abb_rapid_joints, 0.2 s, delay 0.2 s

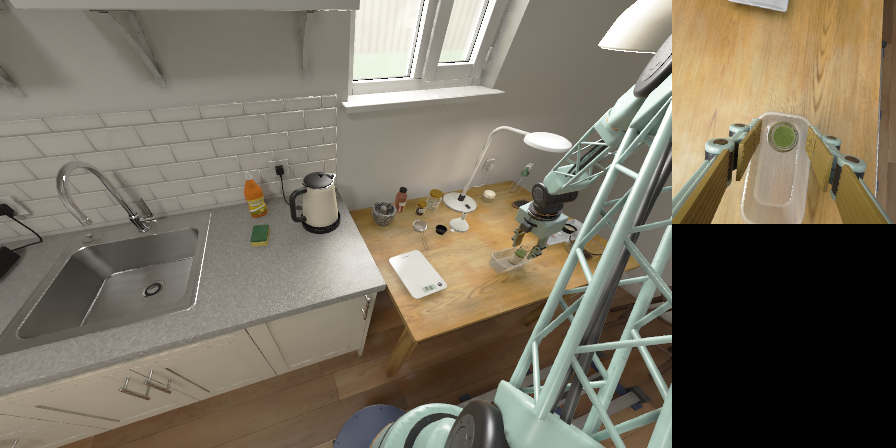R joints 38 52 98 -39 18 -109, 701 -614 855, 9 -32 -94, -96 -29 1, 62. Torso joints 170. Base. Camera 63 210 1604, 73 0 -69, 0 -100 0
MoveAbsJ [38.3,52.3,97.7,-39.5,17.8,-108.7], vmax, fine, tool0;
g_MoveTo 61.6;
Set_torso [169.8];
Set_base [0.0,0.0,0.0];

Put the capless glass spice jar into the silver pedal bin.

g_MoveTo 21.6;
Set_base [0.2,0.1,0.0];
